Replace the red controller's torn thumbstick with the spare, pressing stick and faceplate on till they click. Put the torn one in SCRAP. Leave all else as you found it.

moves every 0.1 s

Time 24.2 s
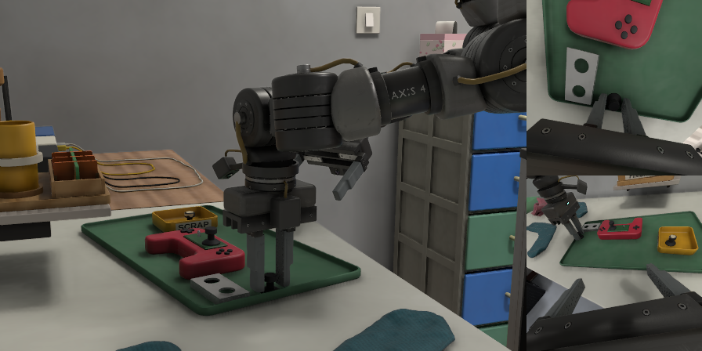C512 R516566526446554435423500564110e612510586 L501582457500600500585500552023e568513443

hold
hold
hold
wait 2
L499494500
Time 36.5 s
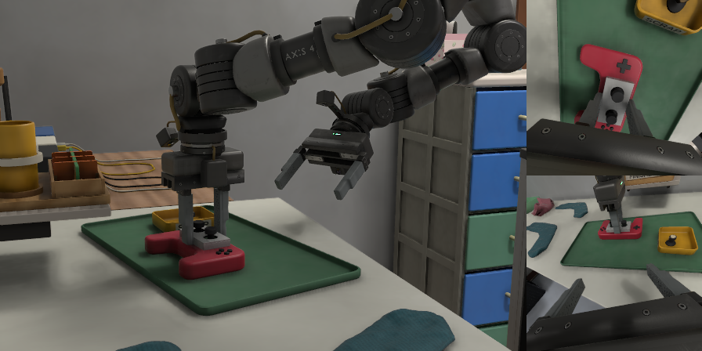C512 R517565526446554435423500564110e612509586 L477576491500600500586500551042e539500459

L500522499
L500522499
L500521499
L500517499
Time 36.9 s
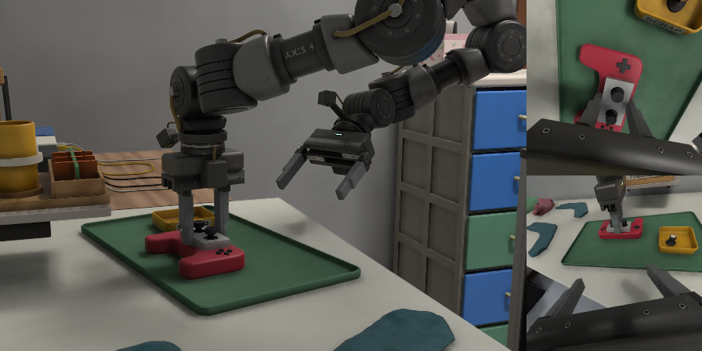C512 R517565526446553435423500564110e612509586 L477577491500600500586500551042e539500460

L500513499
L500508499
L500504499
L500503499
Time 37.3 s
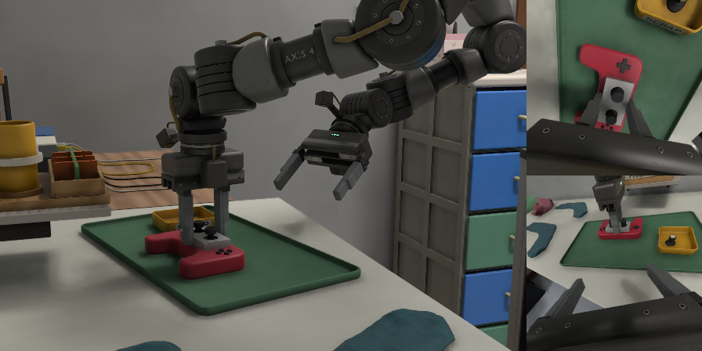C512 R516566526446554435423500564110e612510586 L477577491500600500586500551042e540501459

hold
hold
L500503500500500500514
hold
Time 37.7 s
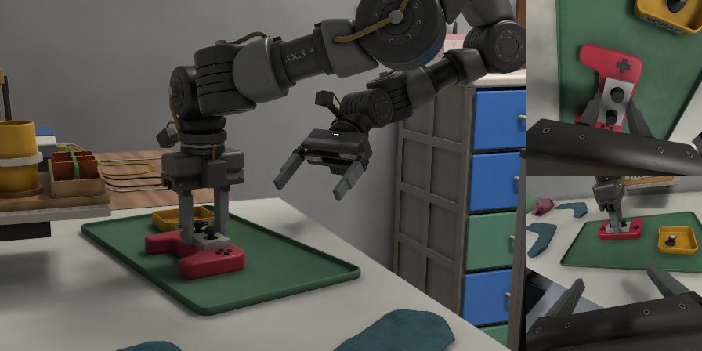C512 R516565526446554435423500564110e612510586 L478577491500600500586500551047e540501459

hold
hold
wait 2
L500496499
L500488499
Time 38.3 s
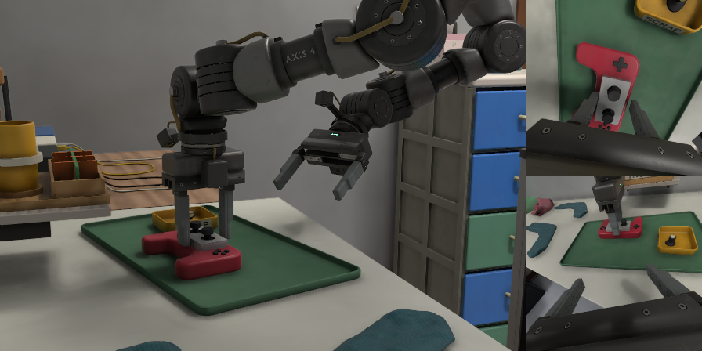C512 R516566526446554435423500564110e612510586 L478576491500600500586500551056e541501459

L499476501
L500469501
L500474500
L500483499
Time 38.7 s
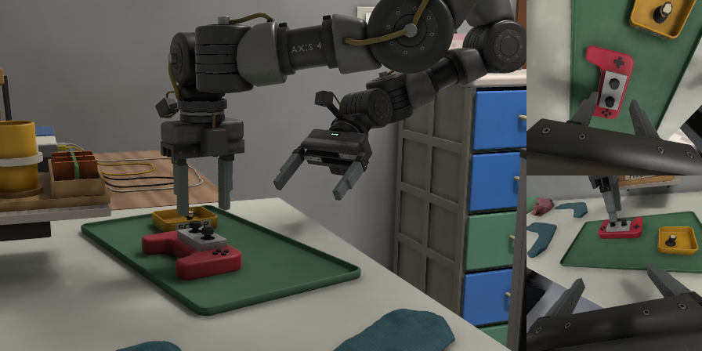C512 R516565526446554435423500564110e612510586 L477564491500600500586500551056e543503463

L500493500
L500499500
hold
hold
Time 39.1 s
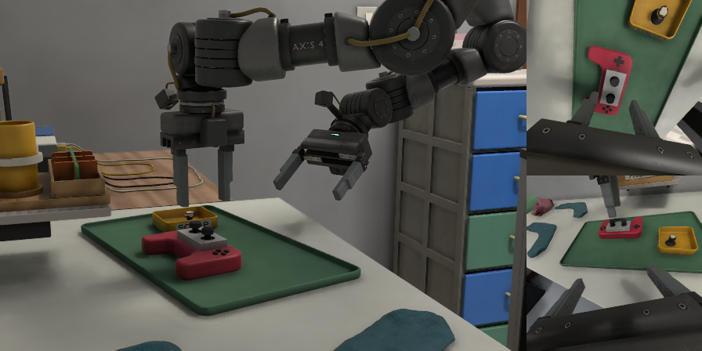C512 R516566526446554435423500564110e612510586 L477562491500600500586500551056e544503465

hold
hold
hold
hold
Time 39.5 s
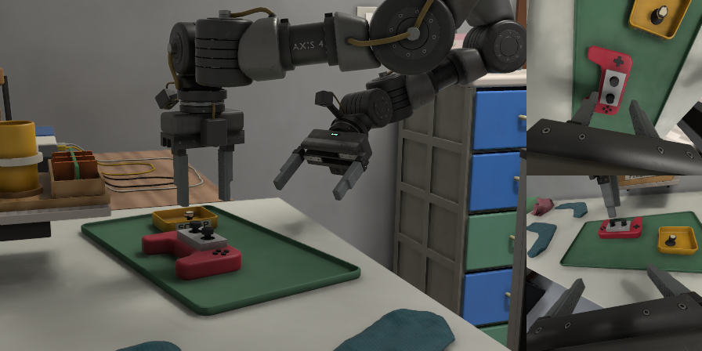C512 R516566526446554435423500564110e612510586 L478562491500600500586500551056e544503465

hold
hold
hold
hold
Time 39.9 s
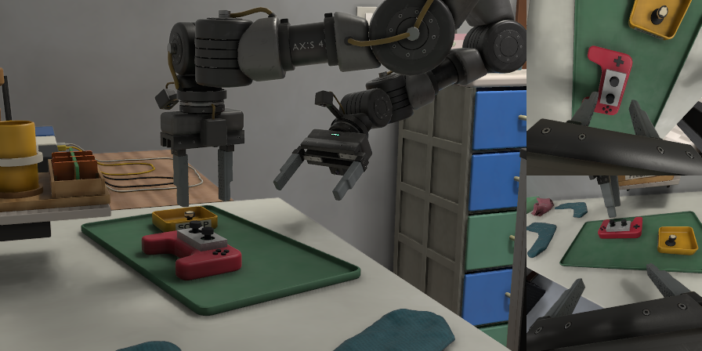C512 R516566526446554435423500564110e612510586 L478562491500600500586500551056e544503465

done
